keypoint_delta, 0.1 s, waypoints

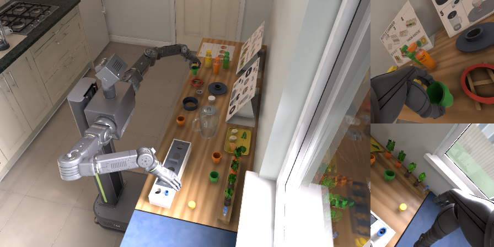R -79 1194 793, 0 100 0, 97 0 -23, 81, tips 13 -10 103, 18 89 104, 3 90 105, -11 90 102, -24 88 86. L 66 1377 1946, 0 100 0, -96 0 -28, 47, tips 12 -9 104, 20 -68 105, 5 -68 105, -8 -33 51, -18 -33 46. Base. Camera 2306, 0 71 70, 100 0 0

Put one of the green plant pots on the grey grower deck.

R500500500500500500500500500 L498464488511499506485499499t500486498i499506500m500507499r500500499l500500499 B500500500
